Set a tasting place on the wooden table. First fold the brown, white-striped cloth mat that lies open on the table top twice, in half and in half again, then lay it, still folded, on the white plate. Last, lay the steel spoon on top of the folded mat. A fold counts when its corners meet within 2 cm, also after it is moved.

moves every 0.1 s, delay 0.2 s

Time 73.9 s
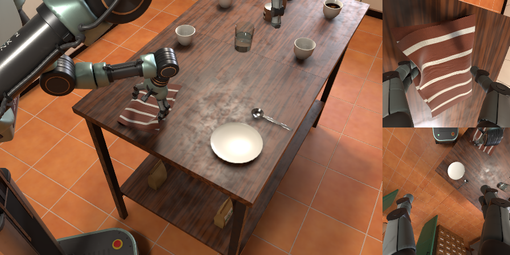C549 R531588411500600500478500598126t500425646i512574647m488574647e469557369 L456725473466593514421464549103t500557645i512441646m488432645e399667448

R495498497 L498481499505492490500m500516502
L496490501504490490500m500515502
L497494504503488490500m500509501
L497496505502486491500
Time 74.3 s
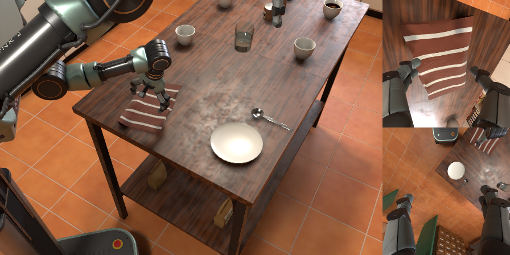C549 R531587411500600500478500598126t500425646i512574647m488574647e469556369 L457717473477596518413472540098t500557645i512444646m488439646e393668445

L498496505501485492500
L497496505500485494500
Re498496499 L496496505498484496500
L496495505497483497500
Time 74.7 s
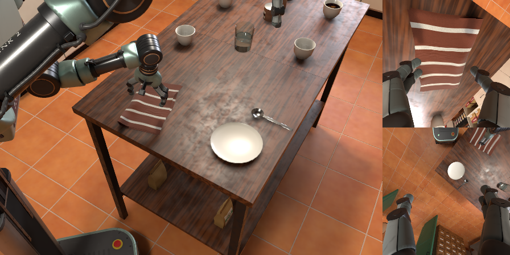C549 R531588412500600500478500598126t500425646i512574647m488574647e469556369 L456715475486598517404483520095t500557645i512444646m488444647e388668448

L497495505497483498500
L497496505497483498500
L497496505497483498500
L497495505498483498500
